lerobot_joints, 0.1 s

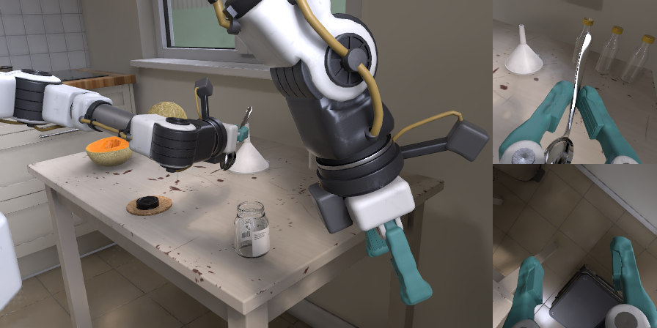R joints 58 21 23 120 -21 21 -163, 398 -434 171, 29 -21 -93, -60 -80 0, 62. L joints 20 101 80 96 -2 -95 94, 600 1 183, 94 32 -15, 31 -95 -9, 4. Torso joints 634. Camera 73 -600 384, 64 70 -31, 73 -68 -4
{"right_j1.pos": 57.8, "right_j2.pos": 20.7, "right_j3.pos": 22.6, "right_j4.pos": 120.0, "right_j5.pos": -21.1, "right_j6.pos": 20.8, "right_j7.pos": -162.6, "right_grip.pos": 86, "left_j1.pos": 19.7, "left_j2.pos": 100.7, "left_j3.pos": 79.9, "left_j4.pos": 95.8, "left_j5.pos": -2.4, "left_j6.pos": -95.3, "left_j7.pos": 94.4, "left_grip.pos": 6, "t1.pos": 634.2}

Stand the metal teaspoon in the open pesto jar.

{"right_j1.pos": 57.8, "right_j2.pos": 20.7, "right_j3.pos": 22.6, "right_j4.pos": 120.0, "right_j5.pos": -21.1, "right_j6.pos": 20.8, "right_j7.pos": -162.7, "right_grip.pos": 86, "left_j1.pos": 15.1, "left_j2.pos": 100.1, "left_j3.pos": 74.9, "left_j4.pos": 97.0, "left_j5.pos": -12.8, "left_j6.pos": -94.2, "left_j7.pos": 100.9, "left_grip.pos": 0, "t1.pos": 634.2}
